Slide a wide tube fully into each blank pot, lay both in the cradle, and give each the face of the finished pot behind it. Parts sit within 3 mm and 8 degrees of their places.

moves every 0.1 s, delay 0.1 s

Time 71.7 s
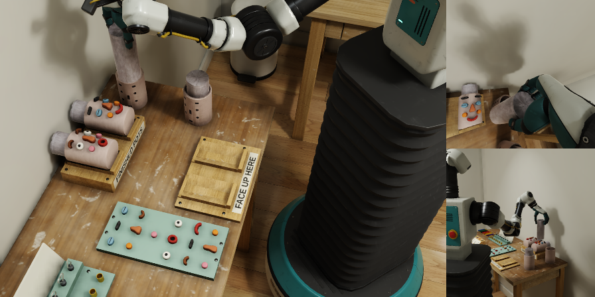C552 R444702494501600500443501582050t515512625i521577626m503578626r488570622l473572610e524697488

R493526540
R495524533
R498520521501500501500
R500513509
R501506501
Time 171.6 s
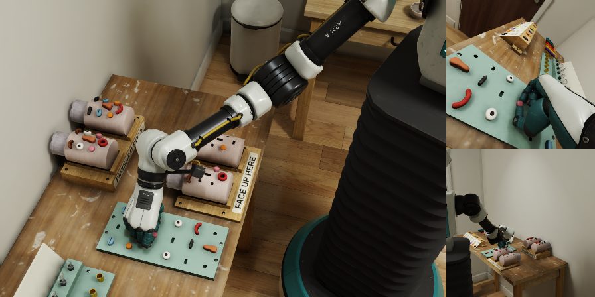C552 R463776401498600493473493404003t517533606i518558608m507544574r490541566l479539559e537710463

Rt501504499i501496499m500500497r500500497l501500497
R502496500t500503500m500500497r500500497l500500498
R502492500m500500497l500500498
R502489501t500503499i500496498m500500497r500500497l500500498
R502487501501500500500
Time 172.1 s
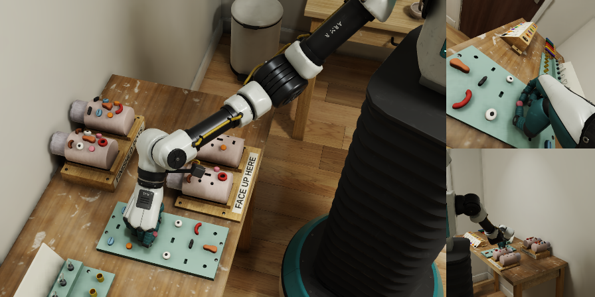C552 R463774401498600493473493404002t518533606i519558608m507544569r490541561l479540555e537711464

R507484504503500499500m500500497r500501497l500501498
R515479508506500498500
R524477515510500497500
R532477520514500496500
R536478523517500495500
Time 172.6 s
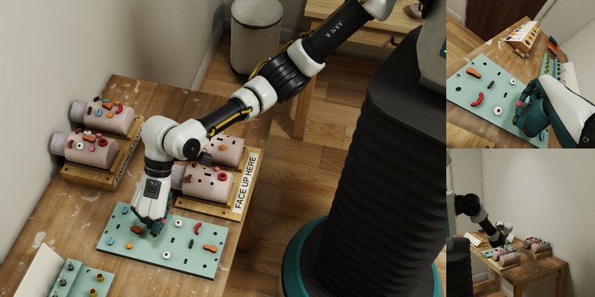C552 R470766406501600504473504404002t518533606i518558608m507544565r490542558l478541553e540714470

R538478524518501495500
R538479523517501495500
R538480523517500494500
R533485522516500494500
R527492520513500495500
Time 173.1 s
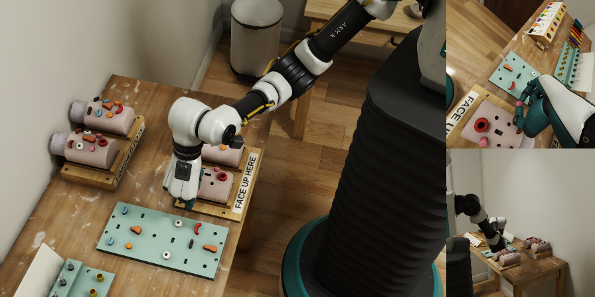C552 R490755419510594533474535410002t518533606i518558608m507544565r490542558l478541553e546718476

R518500515508500497500
R510505509
R504505504
hold
hold
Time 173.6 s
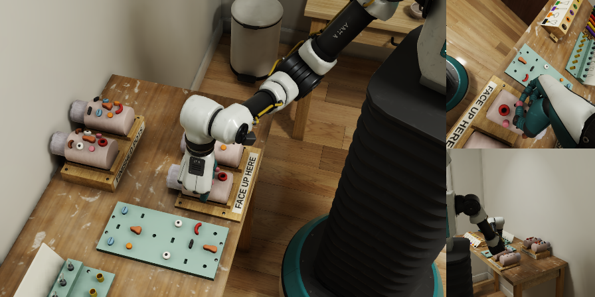C552 R496756425513590542475544414002t518533606i518558608m507544565r490542558l478541553e550720478

hold
R502500500499499501500
R502502501499499502500
R502503502
R502502501
R502501501
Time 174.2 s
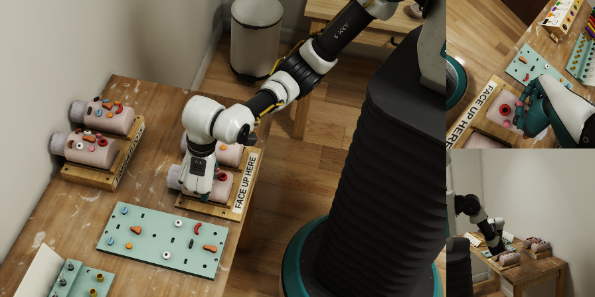C552 R496757426511590542475543413002t518533606i518558608m507544565r490542558l478541553e551721480

hold
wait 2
R501499500
R501500500i500498499r500501499l500501499
Rt500501500i500499500r500500499l500500499
Rt500499500i500501500r500499500l500500501
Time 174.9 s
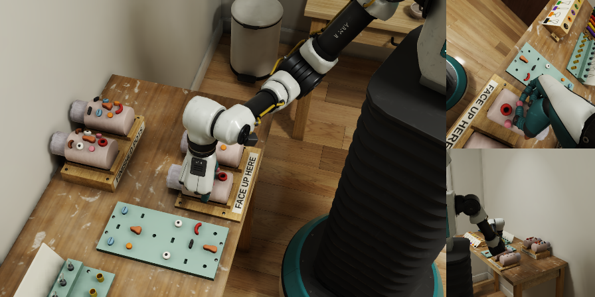C552 R496758426511590542475543413002t518534606i518558608m507544565r490542558l478541553e551721480

Rt500496501i500503499r500500501l500499501
Rt500496500i500504499
Rt500497500
Rt500500499i499503500m500500504r500499503l501499502
Rm500500506r500498503l501498503
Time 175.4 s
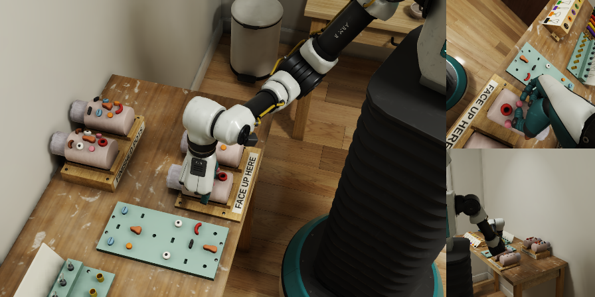C552 R496758426511590542475543413009t518529607i518562608m507544565r490542558l478540553e551721480

R501498500t500501500i500501500m500500506r500498504
R501494498m499500505r500499503l500500502
R500491496l500500502
R499488493499500501500r500500502
R498488492498501501500t500498500i500502500m500500501l501500502
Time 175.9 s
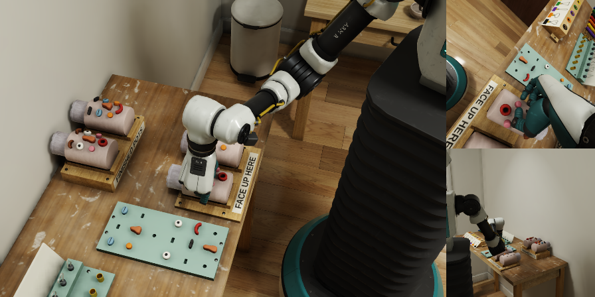C552 R496757425511590542475543413009t518530606i518564608m506544573r490540563l478539557e550721479

R494490490496504502500r500500502
R490493489494508503500r500501501
R487498488492510505500r500501501l500501501
R486502489490512506500
R486506489489513507500
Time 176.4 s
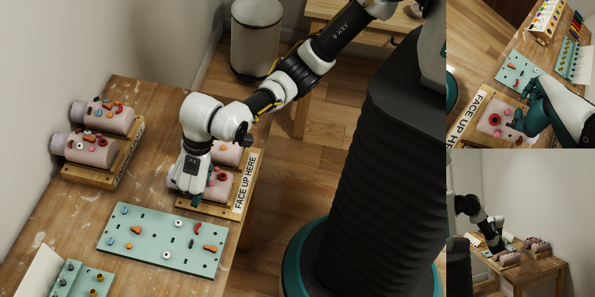C552 R492753420510594532465534413011t518528606i518566608m506543574r491540566l479539559e549720478

R485509489488513507500
R486512489488513507500
R486516489489513507500
R486518489489513507500
R486519489489512507500
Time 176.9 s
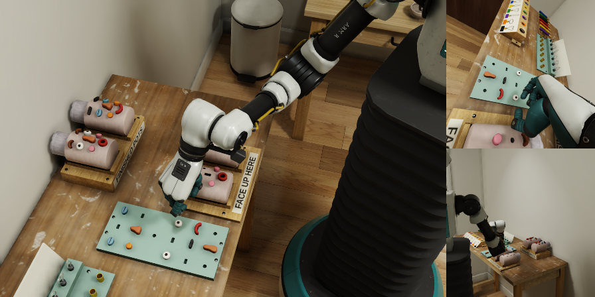C552 R483760413504599511442511420011t518528606i518566608m506543574r490540566l479539560e552722481

R489521491491511506500
R492521493493508504500
R496518496496505503500
R499512498
R501506499
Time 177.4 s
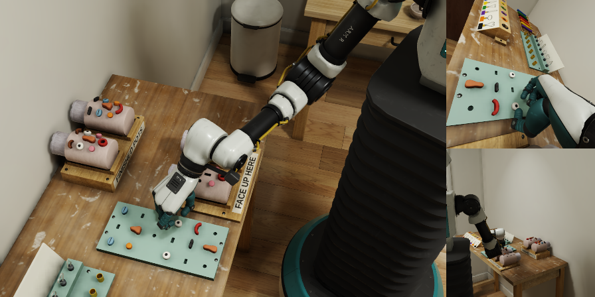C552 R477771409497600496429495430011t518528606i518566608m506543574r490540566l479539560e557724478

hold
hold
hold
R501503500
R501507501
R501506501
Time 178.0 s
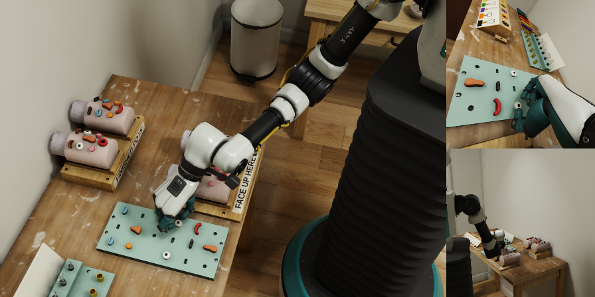C552 R477773408496600496429495430011t518528606i518566608m506543574r490540566l479539560e558725478

R501503500
hold
hold
R501499500t500505500i500495500
hold
